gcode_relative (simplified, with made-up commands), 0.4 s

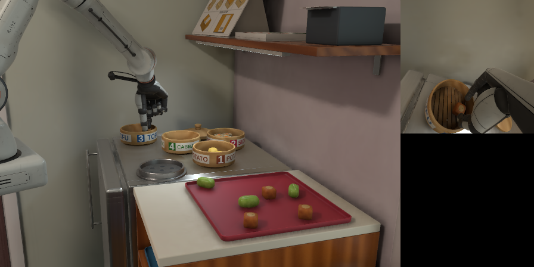R 643 154 65, 0 0 -100, 68 73 -1, 23, tips 22 36 176, 22 98 178, 9 62 100, -14 57 92, -30 54 82. Base. Camera -117 -1175 440, 59 77 -26, 79 -61 0

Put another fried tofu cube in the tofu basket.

G91 G1 X-1.6 Y-57.7 Z23.4 A0.5 B0.1 C-3.6 S25.6
M100 (middle) 0.1 0.0 2.9
M100 (ring) 0.0 -0.1 1.4
M100 (little) -0.7 0.3 1.0
